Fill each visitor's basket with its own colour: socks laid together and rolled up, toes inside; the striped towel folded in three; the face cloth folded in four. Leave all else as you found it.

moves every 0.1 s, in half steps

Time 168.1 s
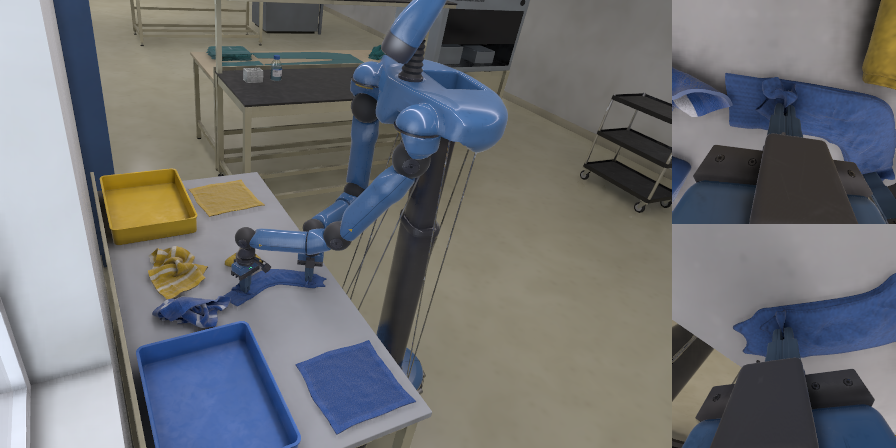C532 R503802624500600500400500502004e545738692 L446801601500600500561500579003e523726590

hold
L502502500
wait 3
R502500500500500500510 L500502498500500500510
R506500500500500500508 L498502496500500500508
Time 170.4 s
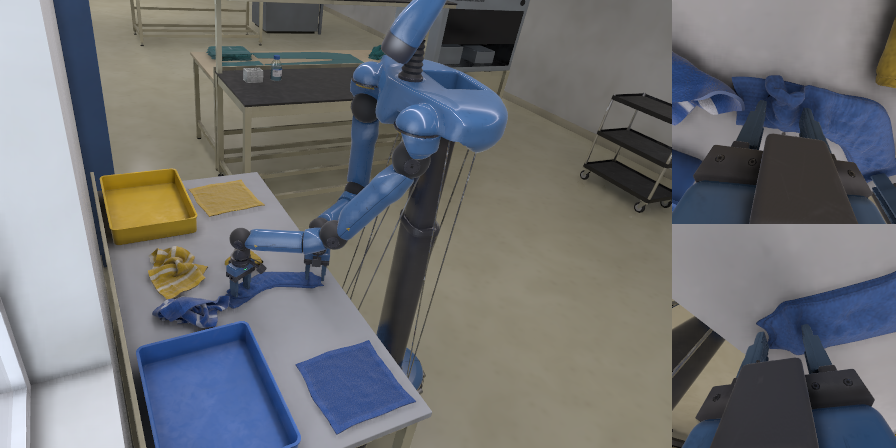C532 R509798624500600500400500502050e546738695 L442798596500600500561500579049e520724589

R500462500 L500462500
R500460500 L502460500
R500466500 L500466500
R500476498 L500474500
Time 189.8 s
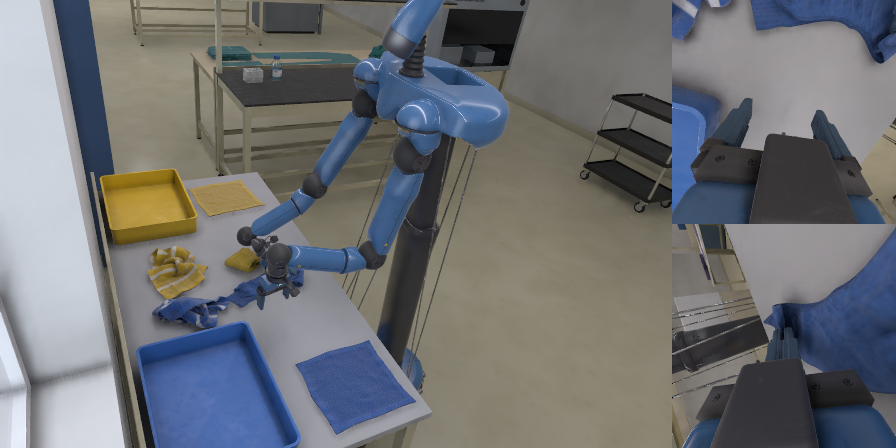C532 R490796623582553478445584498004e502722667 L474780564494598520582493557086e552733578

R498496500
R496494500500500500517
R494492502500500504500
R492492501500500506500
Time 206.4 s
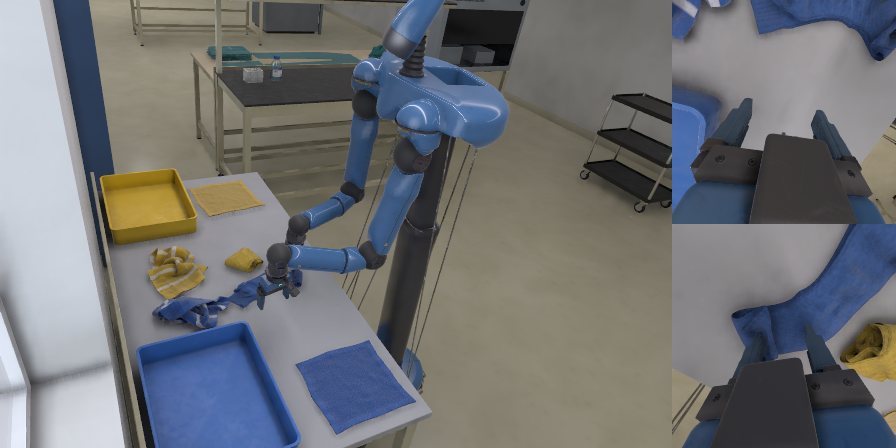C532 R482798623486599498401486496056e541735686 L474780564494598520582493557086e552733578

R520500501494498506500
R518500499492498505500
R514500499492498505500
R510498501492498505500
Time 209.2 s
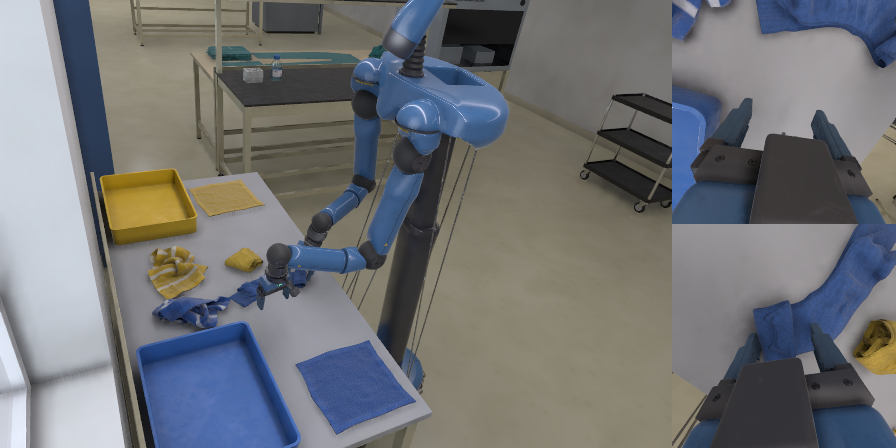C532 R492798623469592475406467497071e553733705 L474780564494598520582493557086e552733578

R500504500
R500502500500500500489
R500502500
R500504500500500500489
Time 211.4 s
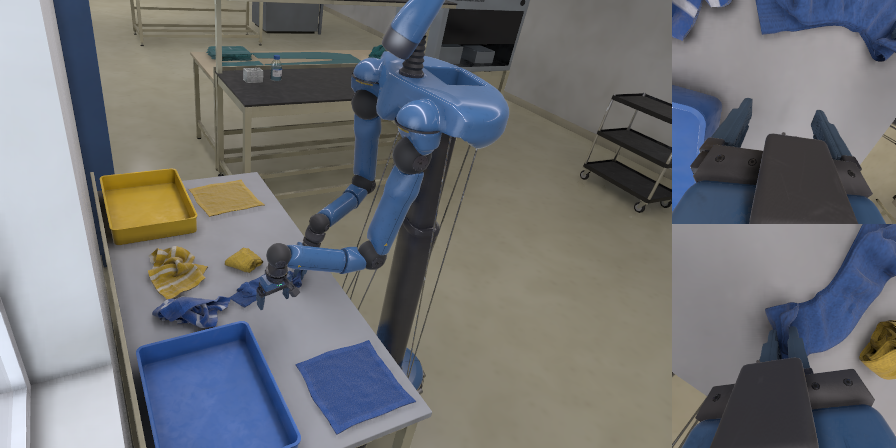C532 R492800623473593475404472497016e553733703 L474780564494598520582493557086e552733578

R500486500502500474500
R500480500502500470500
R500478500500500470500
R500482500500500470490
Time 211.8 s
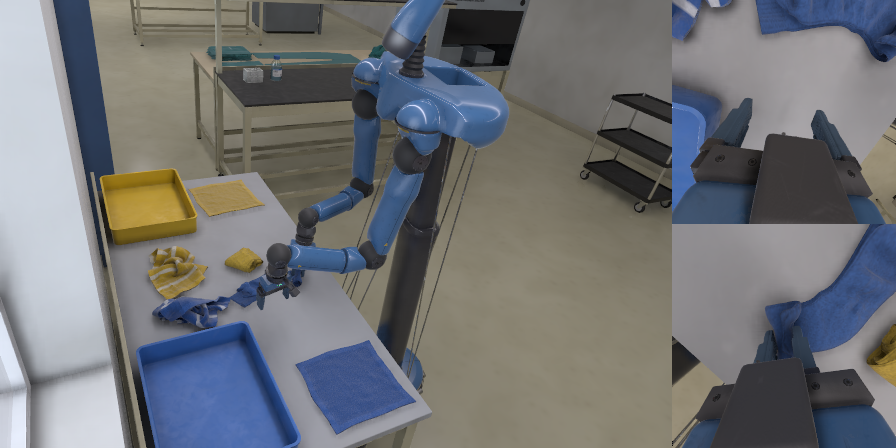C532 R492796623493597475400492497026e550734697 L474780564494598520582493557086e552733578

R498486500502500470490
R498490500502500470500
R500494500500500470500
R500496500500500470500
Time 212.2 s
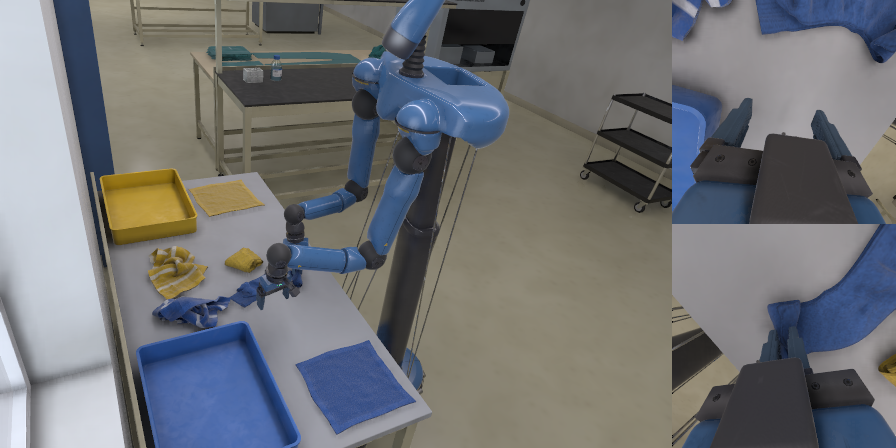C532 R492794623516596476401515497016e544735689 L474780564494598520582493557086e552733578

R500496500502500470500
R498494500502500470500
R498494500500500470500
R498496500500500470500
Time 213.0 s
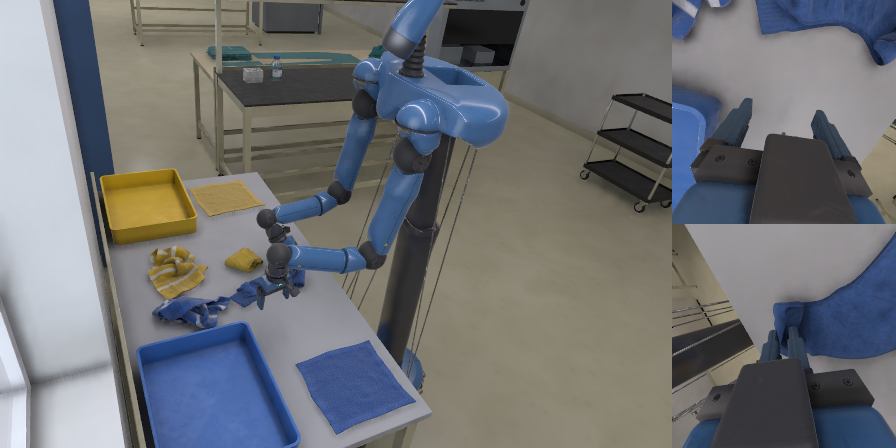C532 R492792623554581477416555497016e526733678 L474780564494598520582493557086e552733578

R498496500502500470500
R498498500502500470500
R498500500500500470500
R498502500500500472500
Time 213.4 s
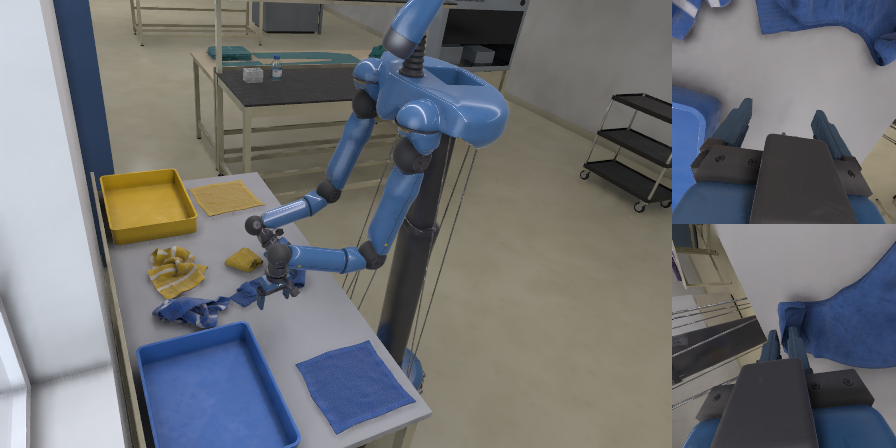C532 R491791623573564478434575498016e515729673 L474780564494598520582493557086e552733578

R496502500502500472500
R496506500502500474500
R494510500502500478500
R496512500501500484500
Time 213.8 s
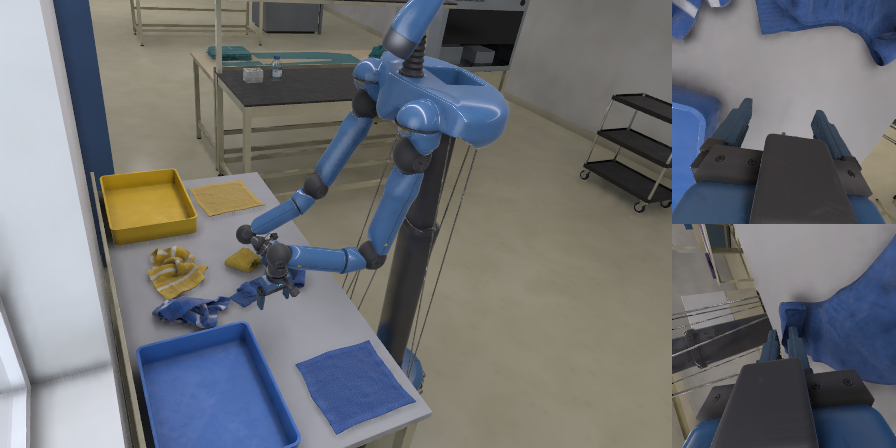C532 R490793623585549478450586498016e501722667 L474780564494598520582493557086e552733578

R498510502501500488500
hold
hold
hold
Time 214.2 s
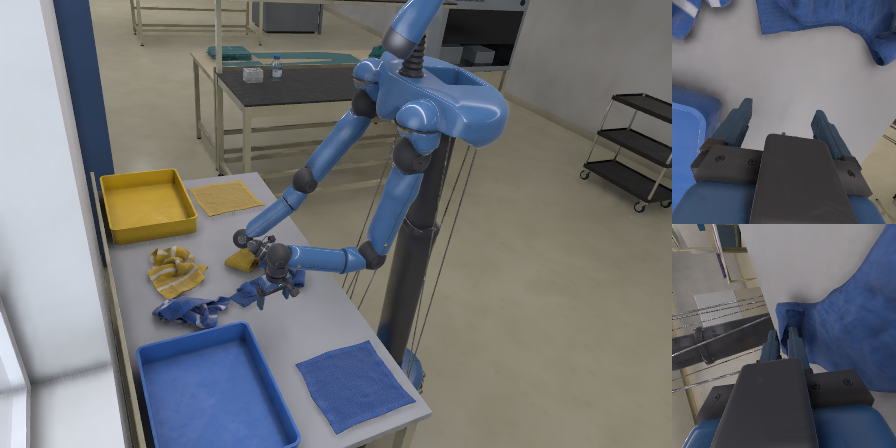C532 R490794623587544479455589499016e492716663 L474780564494598520582493557086e552733578

hold
R500502500500500506504
R498504500499500514510
R500504502498500522500
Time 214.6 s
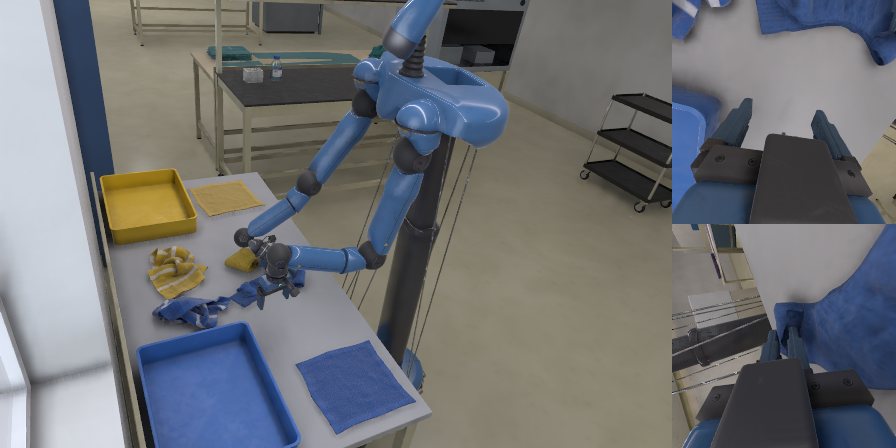C532 R490794623586547479451587498016e498720665 L474780564494598520582493557086e552733578

R502504502500500528521
R504502502500500530500
R502500500498500530511
R504498500498500528500
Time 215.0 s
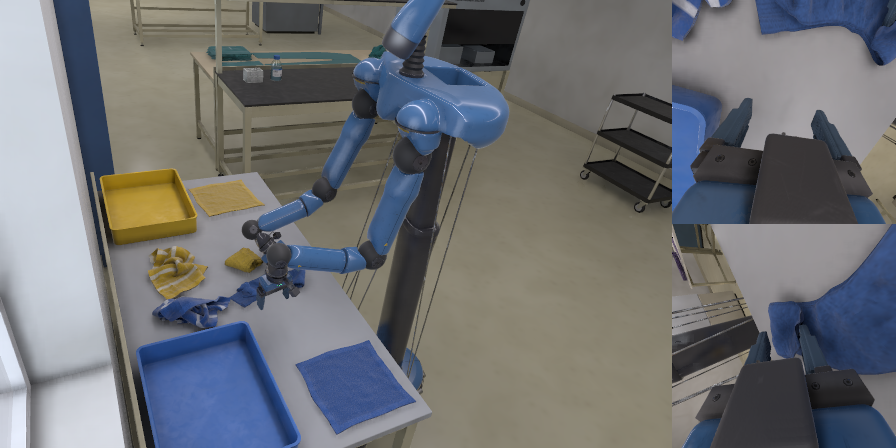C532 R490795623572566478432573498048e513729672 L474780564494598520582493557086e552733578

R506496500500500528512
R506498498500500528500
R508500499500500528512
R512502501500500528500
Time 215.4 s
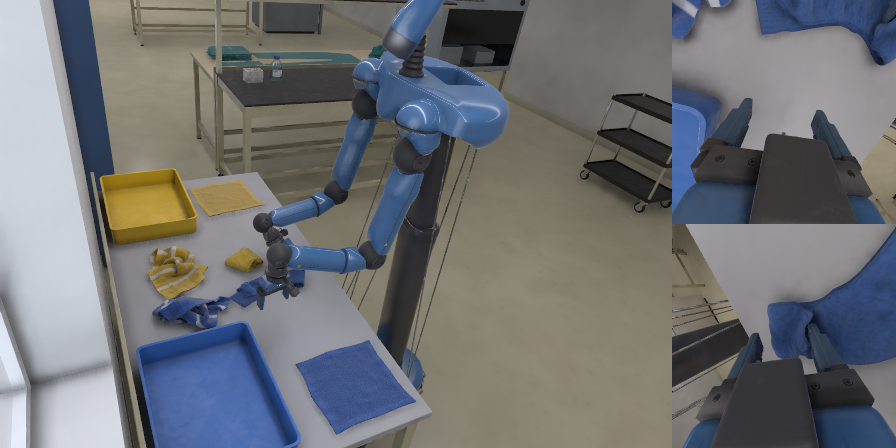C532 R491795623556580478418557498072e525733677 L474780564494598520582493557086e552733578

R514502501500498528510
R512502499500498528500
R510502499500500528500
R508506501500500528500
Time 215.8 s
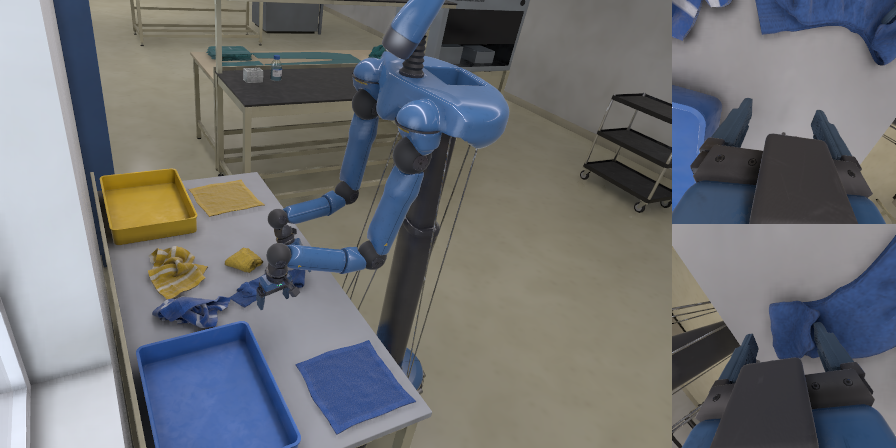C532 R494795623538590479407538497082e536735683 L474780564494598520582493557086e552733578

R506508500500500530500
R502512500502500530500
R502514500502500530500
R500512500500498530500
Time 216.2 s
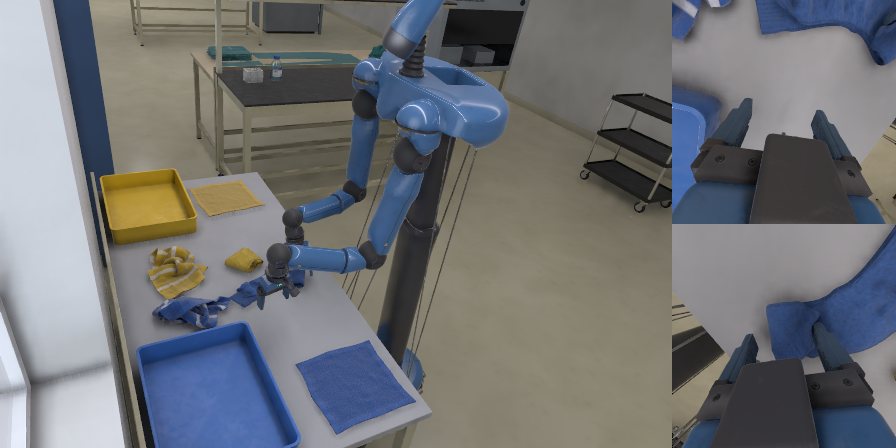C532 R495798623516597480401516497082e544735689 L474780564494598520582493557086e552733578

R500510500500500532500
R500510500500500532500
R500508502498500530500
R498506502498500524500
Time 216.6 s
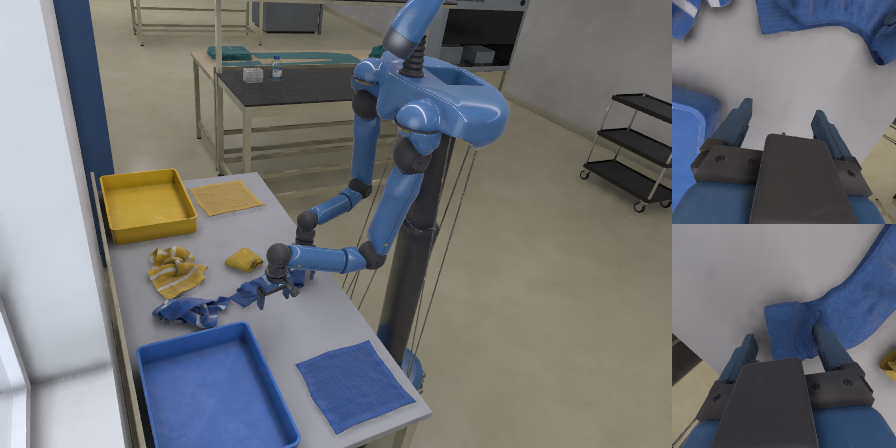C532 R494800623493598479400492497082e549734697 L474780564494598520582493557086e552733578

R498502500499500516500
R500502500499500508500
hold
R500500500
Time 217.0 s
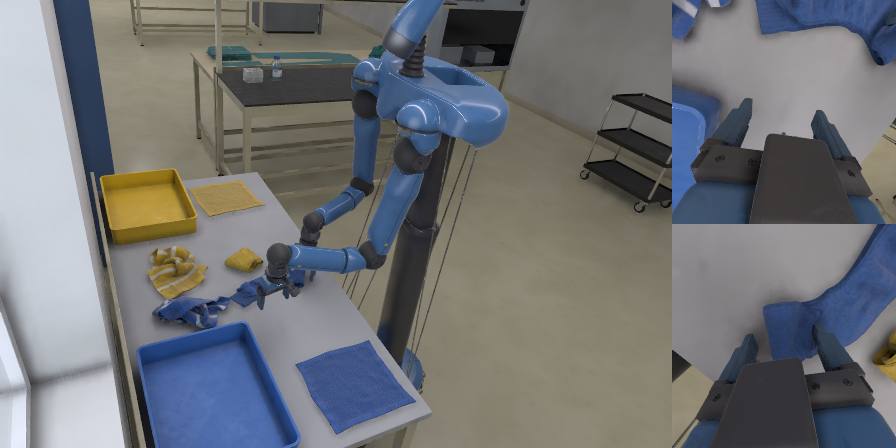C532 R494800623485597479401484497082e551734699 L474780564494598520582493557086e552733578

hold
R500500500500500500493
R498500500
R498500500500500500483
R496500500
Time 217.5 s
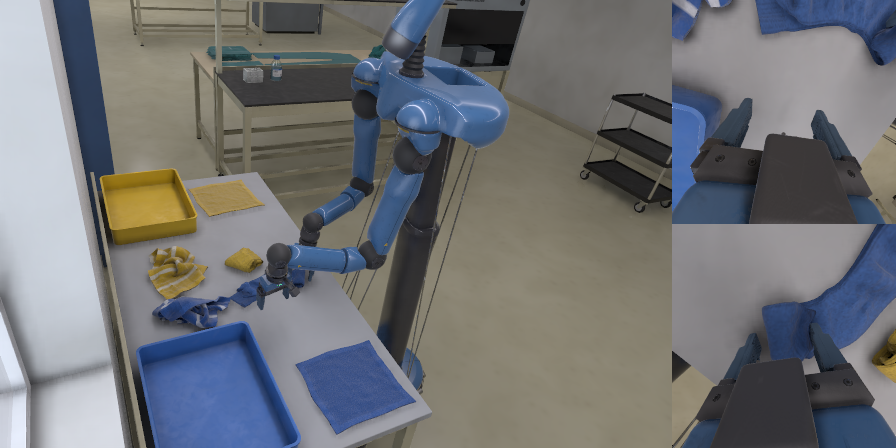C532 R494800623485597479401484497066e551734699 L474780564494598520582493557086e552733578

R494500500500500500482
R494502500
R494502500500500500489
R494500500
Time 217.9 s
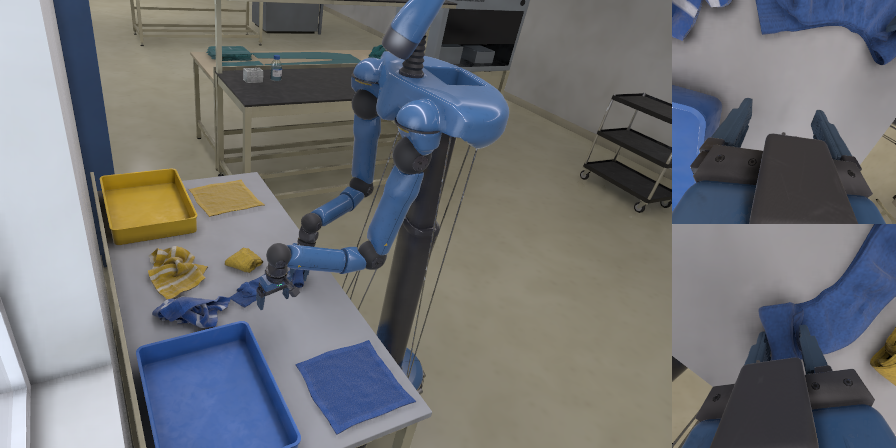C532 R493801623485597479401484497043e550734698 L474780564494598520582493557086e552733578

R492500499500500502490
R492500499
R492500499500500504490
R492502501500500506500
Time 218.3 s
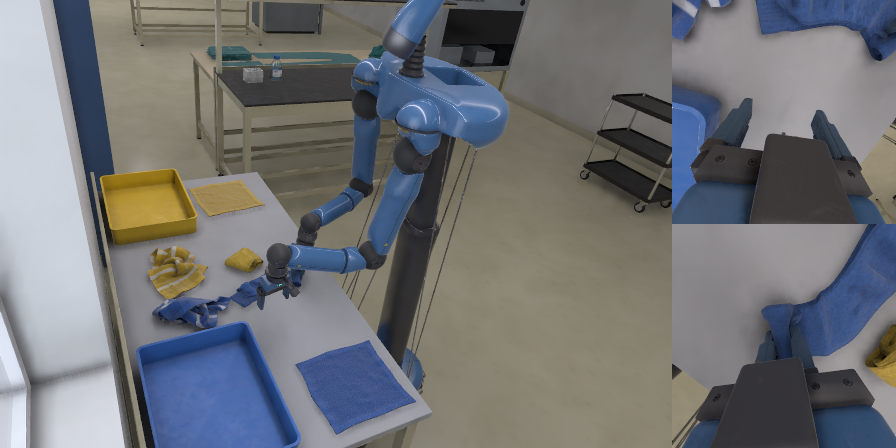C532 R491801623483596478402482497023e550734698 L474780564494598520582493557086e552733578

R494502502500500506490
R494500500500500504500
R494500500500500504497
hold
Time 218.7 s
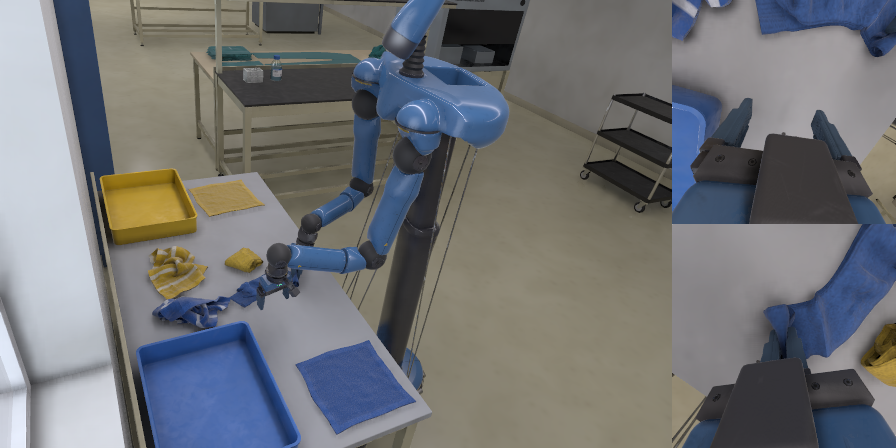C532 R489801623480596478402479497012e550734698 L474780564494598520582493557086e552733578

hold
hold
R500500500500500500496
hold
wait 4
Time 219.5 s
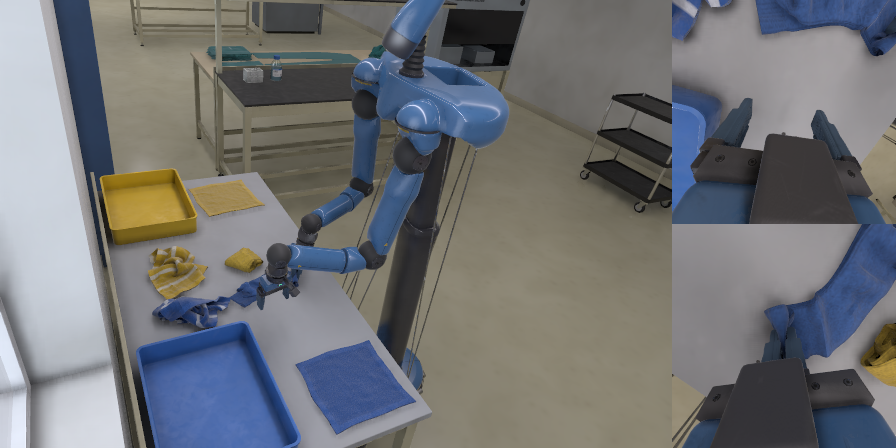C532 R489801623480596478402479497011e550734698 L474780564494598520582493557086e552733578

R502496500500500496497
R506492500501500490500
R506488498501500482500
R506486498502500476500
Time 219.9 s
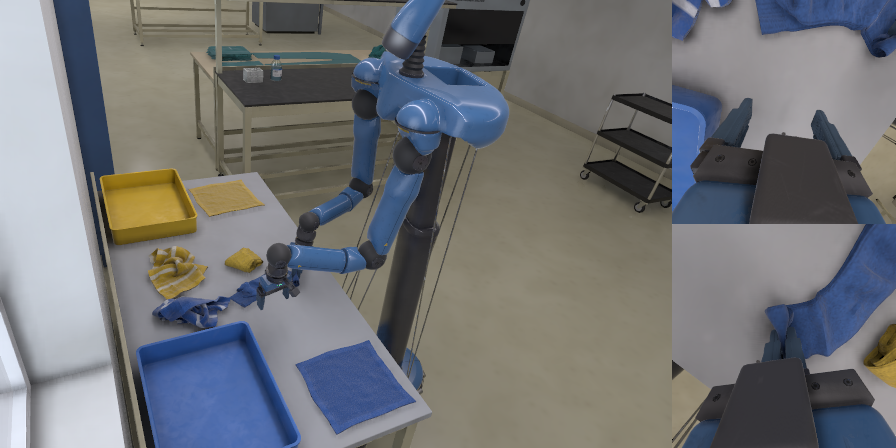C532 R490800623485597478401484497010e549735696 L474780564494598520582493557086e552733578

R508488501502500472500
R508488501500500470500
R506488500500500468500
R506488500502500468500
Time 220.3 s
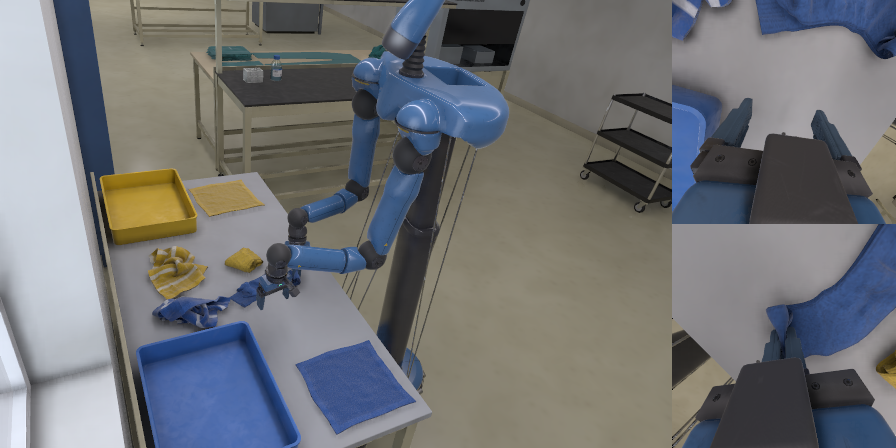C532 R492797623506598479400505497010e544735690 L474780564494598520582493557086e552733578

R504490500502500468500
R504494500500500468500
R504494500500500470500
R504494500500500470500
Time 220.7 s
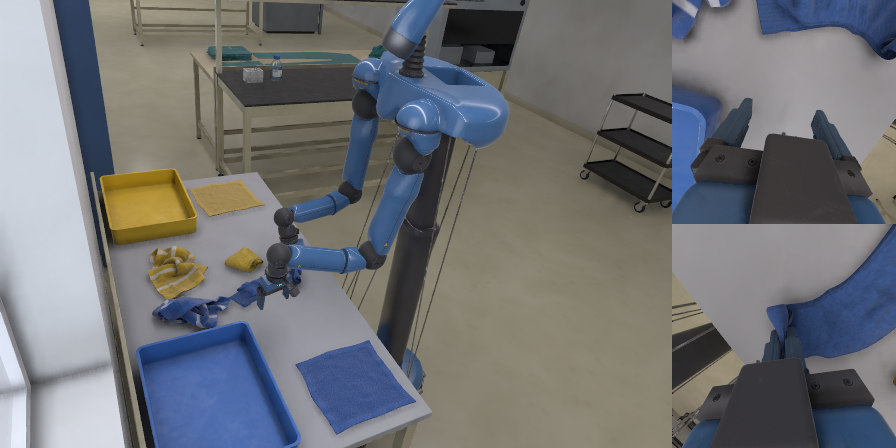C532 R493795623531593480405531497010e537735684 L474780564494598520582493557086e552733578

R504494500500500468500
R502494500500500468500
R502494500500500470500
R502494500500500470500
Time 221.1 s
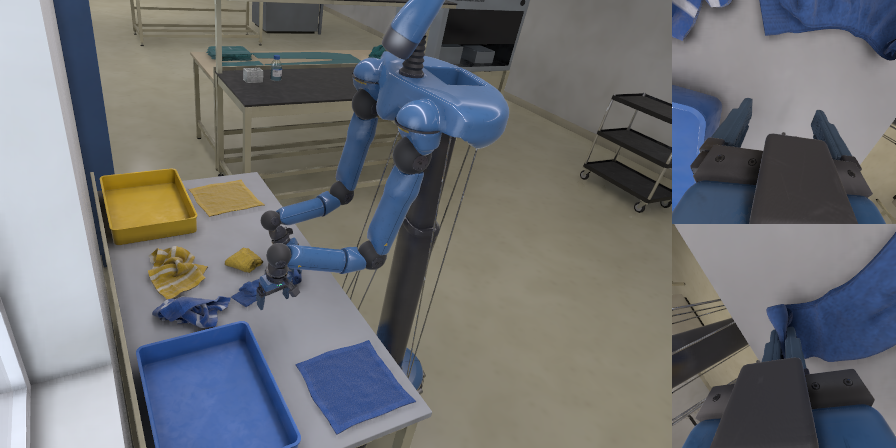C532 R493794623550584480414550497010e528733679 L474780564494598520582493557086e552733578

R500494500500502468500
R500494500500502468500
R500496500500500470500
R498498500500500470500
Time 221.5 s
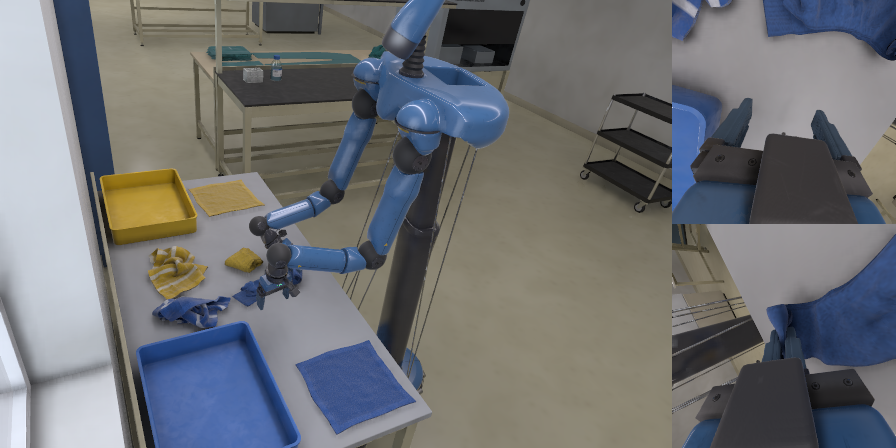C532 R493793623570568480430571498010e518731674 L474780564494598520582493557086e552733578

R498498500500502470500
R498498500500502470500
R498502500500502472500
R498506500500500476500
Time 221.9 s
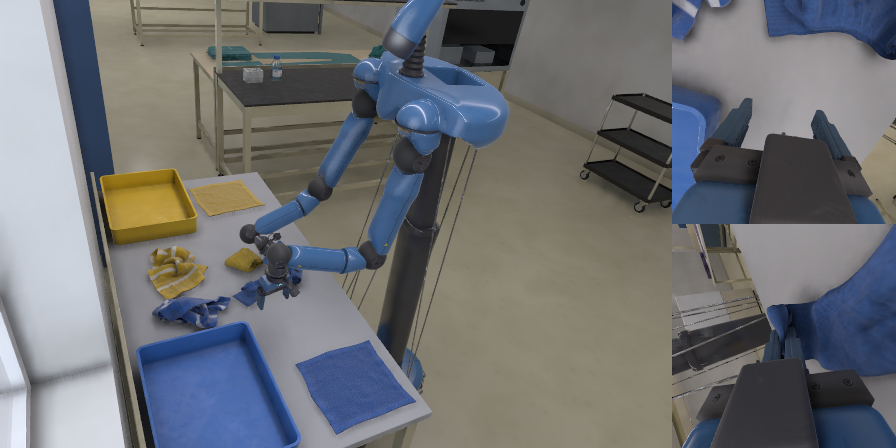C532 R493793623583551479448585498010e506725669 L474780564494598520582493557086e552733578

R498508500501500482500
R500506502501500490500
R502502502500500496500
hold
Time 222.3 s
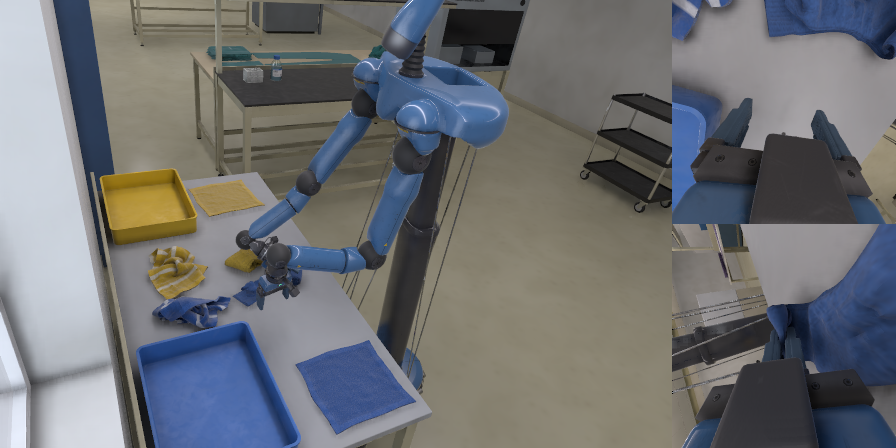C532 R493794623588543479456590499010e496718664 L474780564494598520582493557086e552733578

hold
hold
hold
R500500500
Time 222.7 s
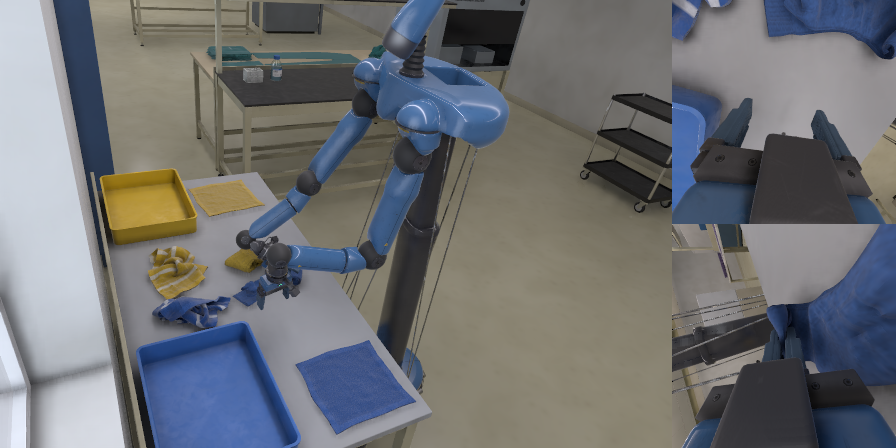C532 R493794623588543479456590499010e496718664 L474780564494598520582493557086e552733578

hold
hold
hold
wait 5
R498500500
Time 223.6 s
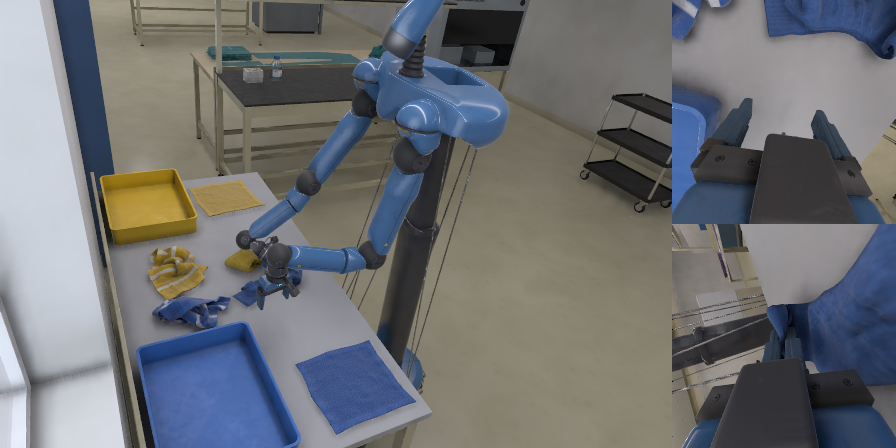C532 R493795623588543479456590499010e496718664 L474780564494598520582493557086e552733578

R492502499500500502500
R488504501500500506500
R484508501499500510500
R484508501499500512500
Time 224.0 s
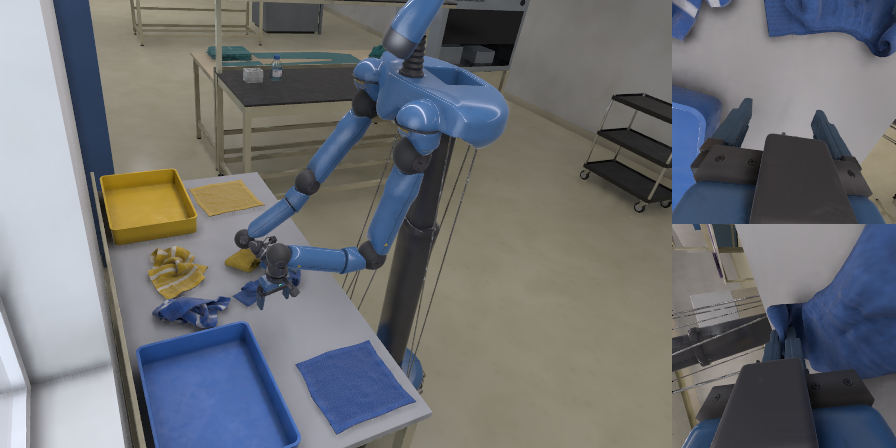C532 R490796623586547479452587498010e495717664 L474780564494598520582493557086e552733578

R486506499499500512509
R490500499501500510500
R492496499501500508516
R494496500500500506500
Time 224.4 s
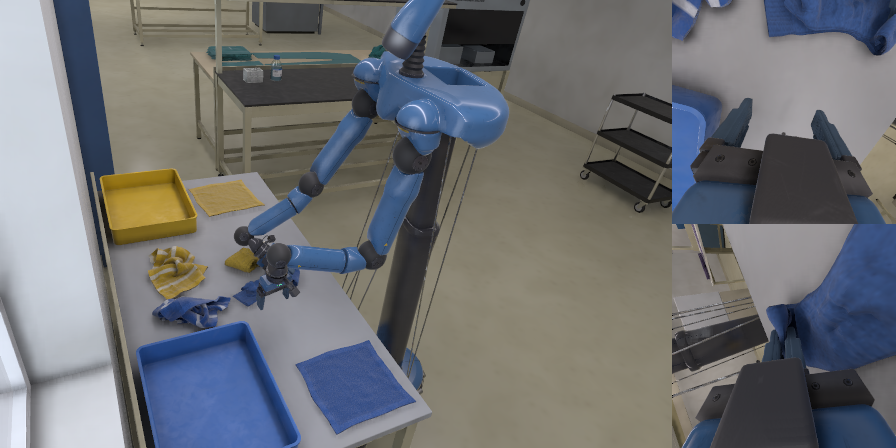C532 R487796623582554479445583498012e499720666 L474780564494598520582493557086e552733578

R492498499500500506520
R490498501499500508500
R488496501499500510503
R482496499499500512500
